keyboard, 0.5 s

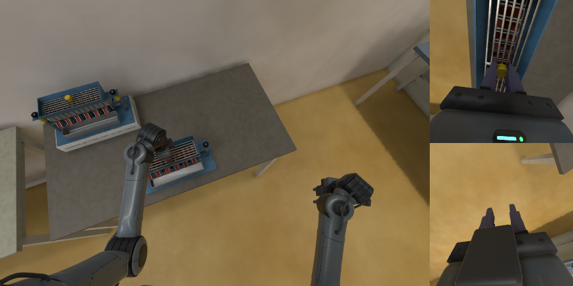R 398 772 81, 0 100 0, 16 0 99, 36. L -206 800 258, 0 100 0, -34 0 94, 23. Base. Camera 1005, 0 93 36, 100 0 0

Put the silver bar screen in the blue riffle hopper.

L> r12 z15
